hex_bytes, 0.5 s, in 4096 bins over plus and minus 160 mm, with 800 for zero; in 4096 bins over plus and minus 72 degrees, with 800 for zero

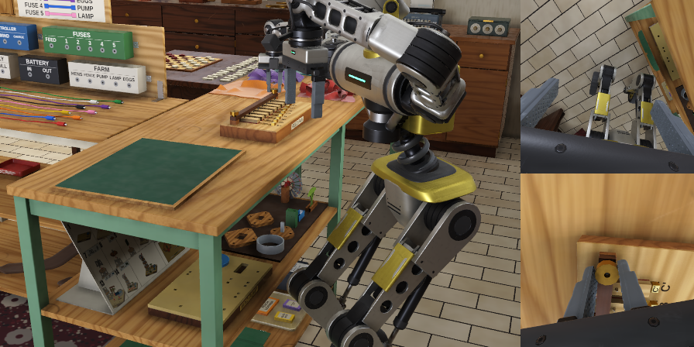R 53 527 2261, 0 100 0, 100 0 -9, 26. L 88 331 1282, 0 100 0, -38 0 92, 110. Base. Camera 1371, 0 35 94, 100 -1 0

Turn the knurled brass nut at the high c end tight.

8008018008077FBE4AFFF800800800800800800000800800800
